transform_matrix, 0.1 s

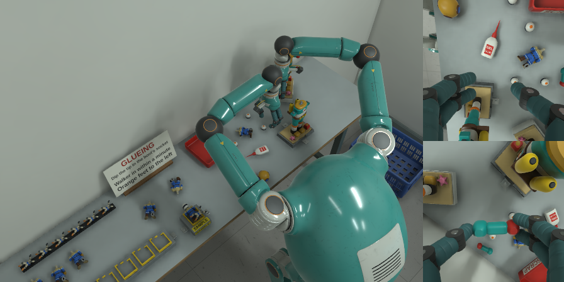R 542 -171 188, -1 -1 -100, -81 58 0, 50, tips 0 -34 146, 12 32 147, -12 35 147. L 449 -42 180, 0 0 -100, 99 16 0, 44, tips 0 31 146, 12 -30 147, -12 -30 147. Base. Camera -365 696 1475, 52 -31 -80, -54 -84 -3
right matrix: -0.582 -0.813 -0.007 0.542 -0.813 0.582 -0.010 -0.171 0.012 0.000 -1.000 0.188; gripper: 0.050; thumb: 0.000 -0.034 0.146; index: 0.012 0.032 0.147; middle: -0.012 0.035 0.147
left matrix: -0.160 0.987 -0.001 0.449 0.987 0.160 -0.003 -0.042 -0.003 -0.001 -1.000 0.180; gripper: 0.044; thumb: 0.000 0.031 0.146; index: 0.012 -0.030 0.147; middle: -0.012 -0.030 0.147
base: 0.000 0.000 0.000

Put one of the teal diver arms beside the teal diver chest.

right matrix: -0.368 -0.930 -0.014 0.511 -0.930 0.369 -0.012 -0.187 0.016 0.008 -1.000 0.222; gripper: 0.035; thumb: 0.000 -0.023 0.144; index: 0.012 0.024 0.146; middle: -0.012 0.026 0.145
